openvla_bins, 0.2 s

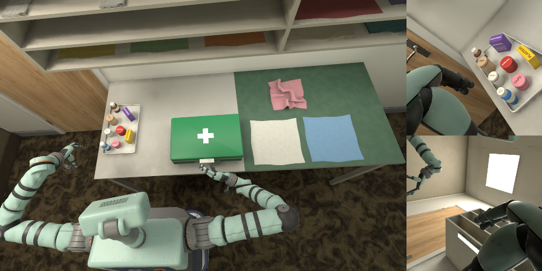R 18 154 1045, -69 -53 49, -51 -11 -85, 81, tips 13 -10 103, 18 89 104, 3 90 105. L -600 99 1032, 7 39 92, 3 92 -40, 81, tips 13 10 103, 18 -89 104, 3 -90 105. Base. Camera 1209, -7 -39 -92

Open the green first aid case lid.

151 131 140 75 127 160 255 128 128 128 128 128 128 128 128 128 128 128 128 128 128 128 255 128 128 128 128 128 128 128 128 128 128 128 128
